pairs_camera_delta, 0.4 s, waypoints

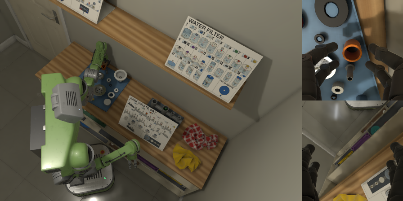R -142 396 1608, -12 46 88, -20 -88 43, 126, tips 18 -74 147, 18 74 147, -18 74 147, -18 -74 147. L -428 -318 2060, -12 46 88, 76 -53 38, 51, tips 18 34 146, 18 -33 147, -18 -33 147, -18 33 147. Base. Camera 1775, 12 -46 -88

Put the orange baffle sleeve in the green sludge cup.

R: position x=+0 y=+0 z=+0 index index_x=+0 index_y=+0 index_z=+0 middle middle_x=+0 middle_y=+0 middle_z=+0 | L: position x=-1 y=+6 z=+12 rotation rx=+0.1 ry=+0.0 rz=+0.0 grip=-14 thumb thumb_x=+0 thumb_y=-7 thumb_z=+0 index index_x=+0 index_y=+8 index_z=+0 middle middle_x=+0 middle_y=+8 middle_z=+0 ring ring_x=+0 ring_y=-8 ring_z=+0 | base forward=+0 left=+0 turn_left=+0.0
